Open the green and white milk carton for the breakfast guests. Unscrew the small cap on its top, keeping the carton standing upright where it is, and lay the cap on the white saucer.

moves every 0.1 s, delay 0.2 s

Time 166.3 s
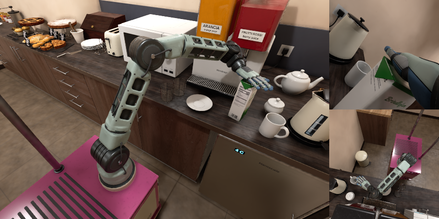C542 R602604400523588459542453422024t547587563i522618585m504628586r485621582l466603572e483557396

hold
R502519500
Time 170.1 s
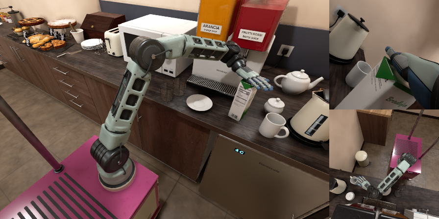C542 R602604400523588460541453422023t545588562i522619584m504628586r485621582l466604571e484557395

R505519504498474500500
R504519504498471500500t500501500i500500499
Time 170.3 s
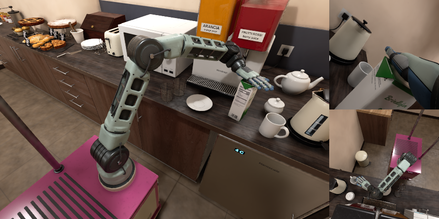C542 R602604401526589462547454425024t546587562i522619584m504628586r485621582l466604571e482555393

R504519504498470500500
R504519504498470500500
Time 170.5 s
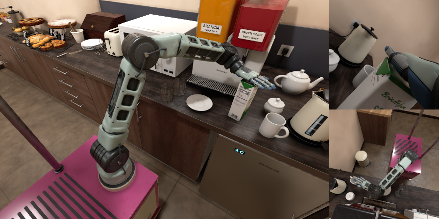C542 R603604402532589467560454435024t546587562i522619584m504628586r485621582l466604571e478551389

R503519505499469499500i500503496
R502519505499470499500
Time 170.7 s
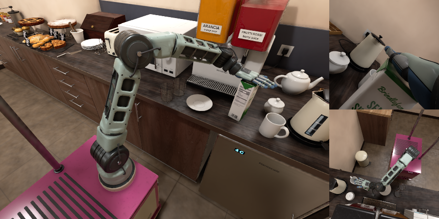C542 R604604403539589474573454450023t547587562i522617585m504628586r485621582l466604571e473548383

R502519504499471500500
R503519504499477500500t500500501
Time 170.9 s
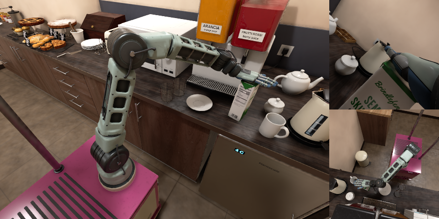C542 R604604404544588483582453467023t547587562i522617586m504628586r485621582l466604571e469545378

R503517503500483499500
R501510501500490499500
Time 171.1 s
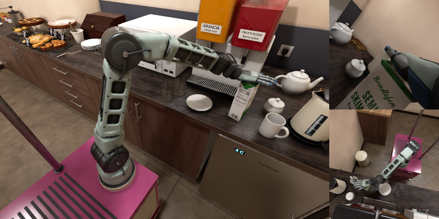C542 R604604405546588492587453485023t547587562i522618585m504628586r485621582l466604571e466543373

R500502500t500500501
R500496500500498500500t499500500
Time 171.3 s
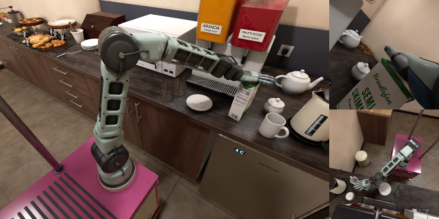C542 R604604406547588498588453497024t548587563i522618585m504628586r485621582l466604571e465543371

R500491499500500499500
R500491497500509499500t497501500
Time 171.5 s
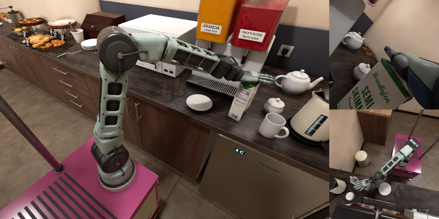C542 R604604406546589499589454499024t547587563i522618585m504628586r485621582l466604571e464542370

R499493496500521500500t495502500
R499497495500533500500t498501500
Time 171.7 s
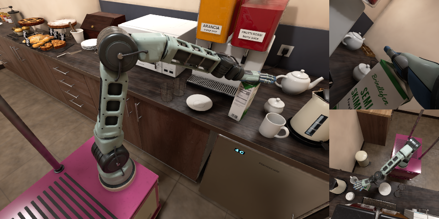C542 R604602406546589499589454499024t548586563i522618585m504628586r485621582l466604571e464542369

R499499493500542500500t501500500
R497500493500546500500
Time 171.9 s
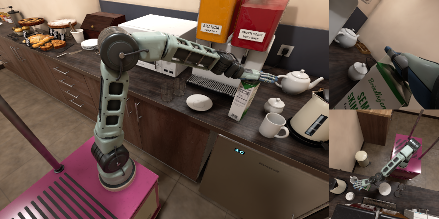C542 R604601405546588493587453486023t545587563i522618585m504628586r485621582l466604571e465543372

R495500493500546501500
R495501495499538501500t501500500e534524534
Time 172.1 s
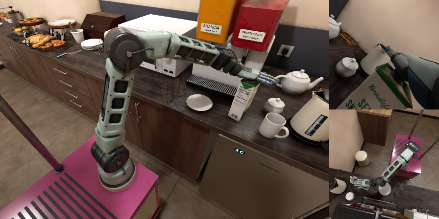C542 R604601403542588479579453460023t545588563i522618584m504628586r485621582l466604571e469546378

R496503497499528501500
R498505497500516501500t501500500
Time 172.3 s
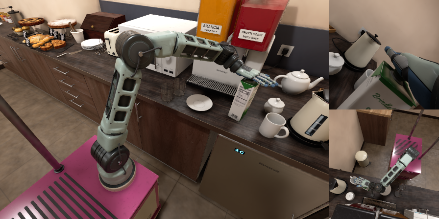C542 R603601401533588467561453436024t546587563i522618584m504628586r485621582l466604571e476550387

R499507499t498501500
R500508499
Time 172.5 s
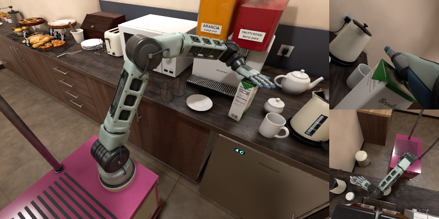C542 R602602400525588460546453425024t547587563i522618584m504628586r485621582l466604571e482555393

R501512500t499500500
R502515500
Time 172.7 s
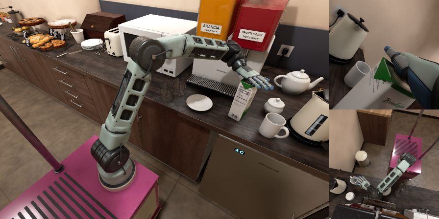C542 R602603400522588459542453422024t547587563i522618584m504628586r485621582l466604571e484556394

R503519500t501500499
R503520500
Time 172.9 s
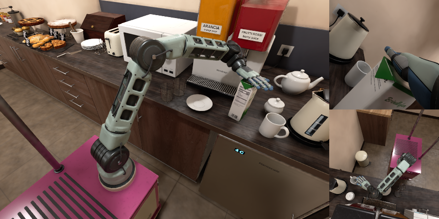C542 R602604400522588459542453422023t546587563i522618584m504628586r485621582l466604571e484557395

Rt500500499
hold
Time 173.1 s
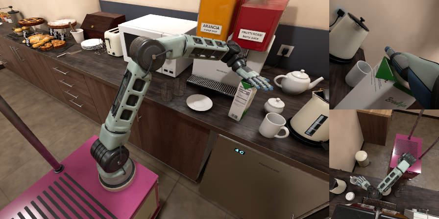C542 R602604400522589460541454422024t546587563i522618584m504628586r485621582l466604571e484557395

hold
R503519501498495500500t501500501
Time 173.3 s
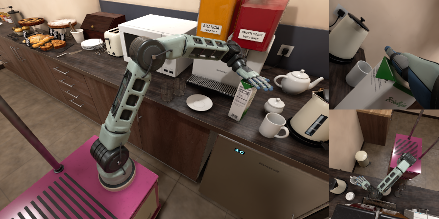C542 R602604400522589460542454421024t547587562i522619584m504628586r485621582l466604571e484557395

R504519501498488500500t500500501
R504519502498480500500
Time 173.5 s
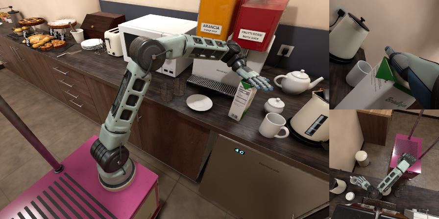C542 R602604400522589460542454421024t546587562i522619584m504628586r485621582l466604571e484557394

R505519503497474500500
R504519504498471500500
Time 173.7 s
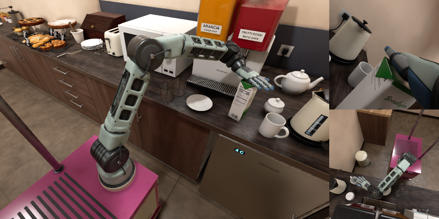C542 R603604401526589462548454425024t547587562i522619584m504628586r485621582l466604571e482555393

R504519505499471500500i500500499
R504519505499471499500
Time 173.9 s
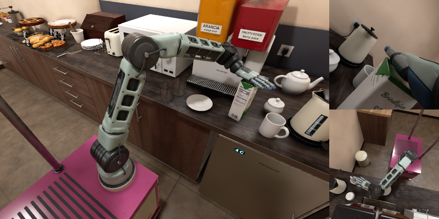C542 R603604402533589467561454435024t547587563i522619584m504628586r485621582l466604571e478551388

R503519505498470499500
R502519504498469499500i501503496
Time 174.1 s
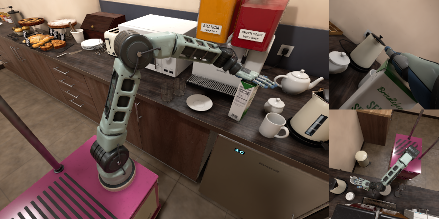C542 R604604403539589475573454450024t546587563i522618584m504628586r485621582l466604571e473548382

R502519505499471500500t500500499
R502519504500476500500
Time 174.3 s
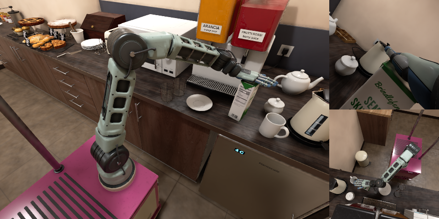C542 R604604404544588483582453467023t546587563i522617586m504628586r485621582l466604571e469545377

R503517503500483499500
R501510502499490499500t502500500
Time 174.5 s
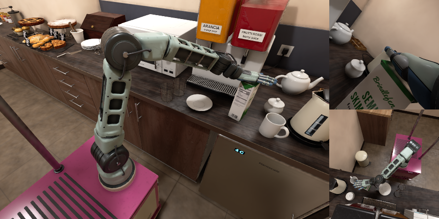C542 R604604405546588493587453486023t546587563i522617585m504628586r485621582l466604571e466543373

R500502500499496500500t500500501
R500496500
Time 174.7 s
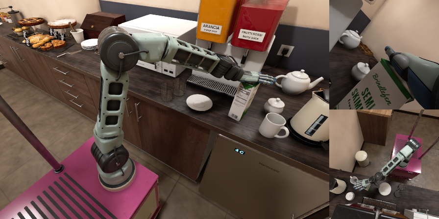C542 R604604406547588499588453497023t546587562i522618585m504628586r485621582l466604571e465543370

R500489500
R500477499500501503500e500499490
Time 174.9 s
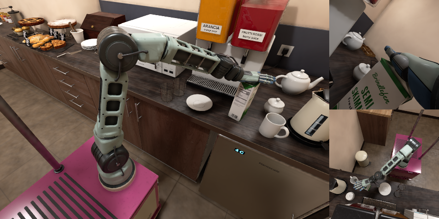C542 R604604406546589500589454500024t548587562i522618585m504628586r485621582l466604571e464542369

R499468499500503508500e503499487
R499466499501503511500
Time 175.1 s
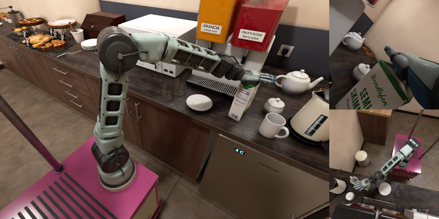C542 R604602406546589499589454500024t547587563i522618585m504628586r485621582l466604571e464542369

R496466500501503514500
R493467499501503517500
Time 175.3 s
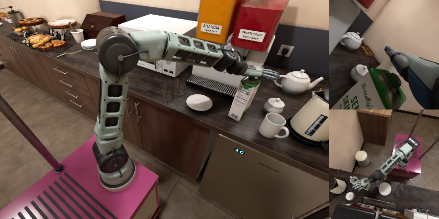C542 R604596405541591498591459497024t547587563i522618585m504628586r485621582l466604571e465542366

R490471498502503519500
R488476498502502519500
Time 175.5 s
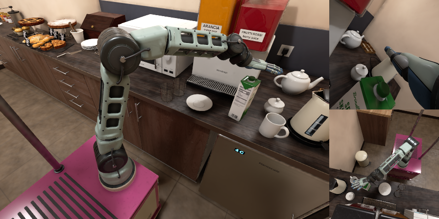C542 R604589405531595498595469495024t546587563i522618585m504628586r485621582l466604571e467542365

R489483499501501516500
R492489499501501511500
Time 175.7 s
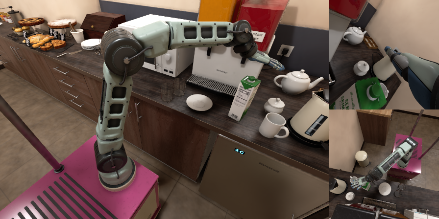C542 R601583405518598499598482492024t546587563i522618585m504628586r485621582l466604571e469543365

R495494499
R497497499500501502500
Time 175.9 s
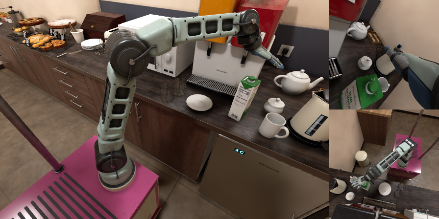C542 R599579405505600500599495491024t546587563i522618585m504628586r485621582l466604571e473544365

hold
R499499499
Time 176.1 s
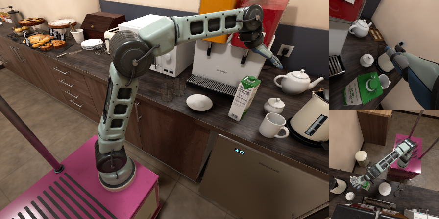C542 R598578405500600500600500490024t546587563i522618585m504628586r485621582l466604571e474545366

Rt501500500
Rt511492504i500498502m500498502r500498502
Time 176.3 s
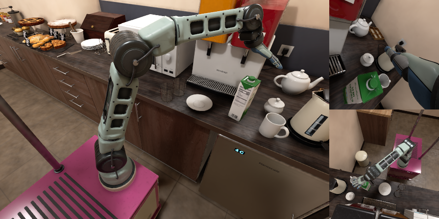C542 R597578405499600500599501489024t546587563i522618585m504628586r485621582l466604571e474545366

Rt519470518i499488510m500488510r501479515l501491508
Rt510445534i498479516m501474517r504436514l506460517
Rt481426538i498479514m501469517r506417484l514434499
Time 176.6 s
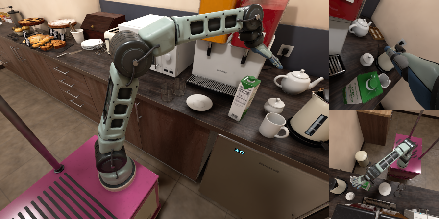C542 R597578405500600500599500489024t549586563i522618585m504628586r485621582l466604571e474545366

Rt455427526i499483509m501473510r505435460l514440475
Rt457450512r503471461l516468463
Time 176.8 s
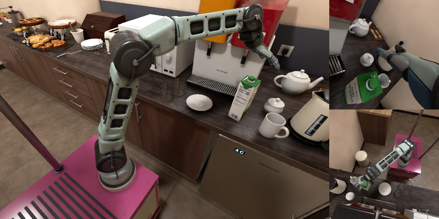C542 R598578405500600500599500489035t563564578i521606595m504617595r486599597l468593581e474545366

Rt473472499
Rt489489497l501499492
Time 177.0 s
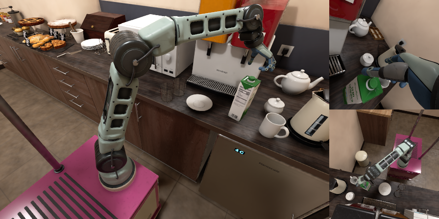C542 R597578405500600500599500489067t545517604i520594602m505597604r491538577l474538575e474545366

Rt492504500i500492501m500494500r500500496l500500497
R499499499t494515501i500485501m500487500
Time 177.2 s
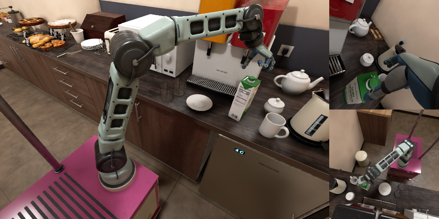C542 R597578405500600500599500489081t520494605i520590604m505591605r492534559l482533553e474545366

R499500499t496516501i500486501
R499501500t499512500i500488500m500488500
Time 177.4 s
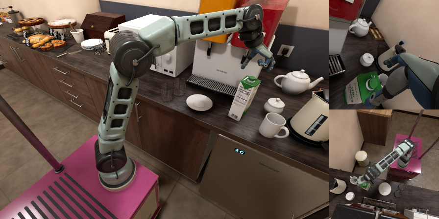C542 R598578405500600500599500489081t516491604i520588605m505589605r492534558l482533551e474545366

R498502500t500511500i500488500m500488500
R498503500t500507500i500490500m500488500
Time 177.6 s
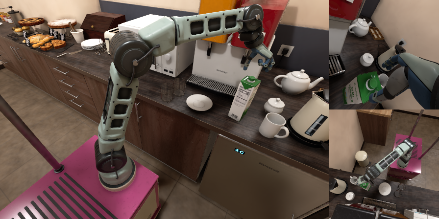C542 R598578405500600500599500489063t513502605i520577605m505580605r492534556l482533550e474545366

R499502499t500506500i500495500m500493500
R499502499i500498500m500495500
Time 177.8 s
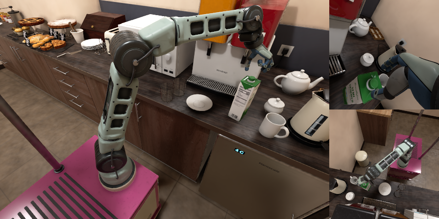C542 R598579405500600500599500489052t513508605i520570605m505574605r492534555l482533550e474545366

R498503499t500505500i500497500m500498500
R498503500t501517496i499490498m500492498r500500498l500500498
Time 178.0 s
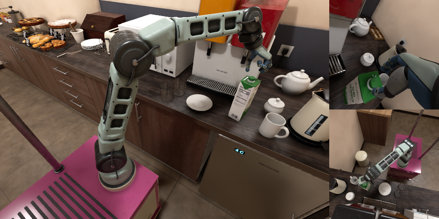C542 R598580405500600500599500489041t513512605i520565605m505567605r492534555l482533550e474545366

R499502500t500507499i499496499m500496499r500500499l501500500
Rt500497500i500502500m500500501r500500501
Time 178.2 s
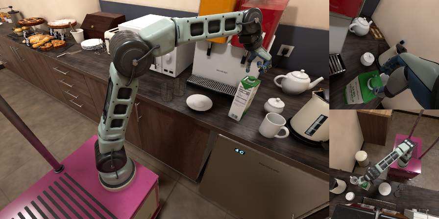C542 R598581405500600500599500489038t513514605i520564605m505566605r492534555l482533550e474545366

R499500499m500503501r500500501l500500501
hold
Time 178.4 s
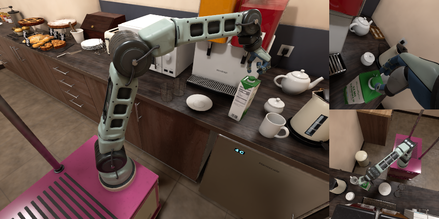C542 R598582405500600500599500489023t513524603i519558604m505561604r492534554l482533549e474545366

Rm500501500
hold
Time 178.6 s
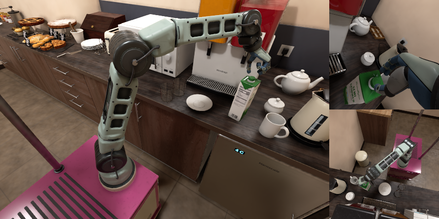C542 R598582405500600500599500490033t513518604i520562605m505563605r492534555l482533550e474545366

hold
R498504499m500499500
R498509498
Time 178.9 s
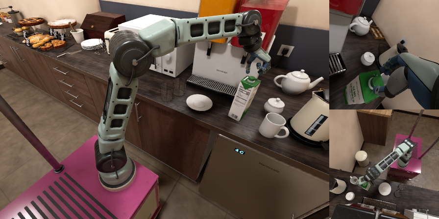C542 R598582405500600500599500489036t513515604i520564605m505564605r492534555l482533550e474545366

R498510498
R499509499
